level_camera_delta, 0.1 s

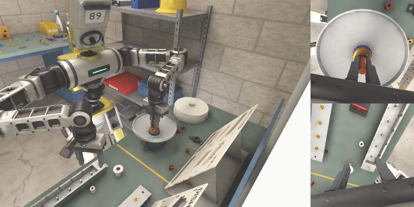R -201 536 438, 0 100 0, -100 0 10, 60. L 21 545 673, 0 100 0, 77 0 -64, 15. Base. Camera 668, 2 54 84, 100 -4 0

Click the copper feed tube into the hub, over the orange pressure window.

R500500500 L500512500500500500485
